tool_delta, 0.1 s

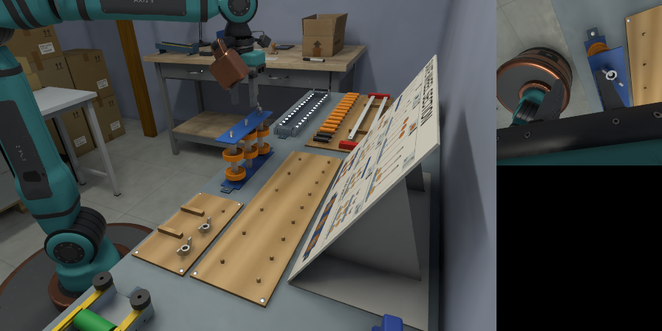R -27 254 787, 0 100 -1, 84 -1 -54, 46. Camera 397, -3 49 87, 100 6 0

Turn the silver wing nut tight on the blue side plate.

R514516500501501485500
